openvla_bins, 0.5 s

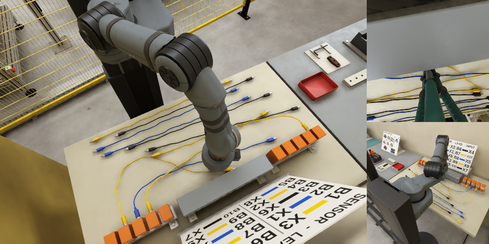R 116 180 803, 4 45 89, -51 78 -37, 5. Base. Camera 1683, -4 -45 -89

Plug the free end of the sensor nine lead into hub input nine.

128 129 131 128 127 128 52 128 128 128
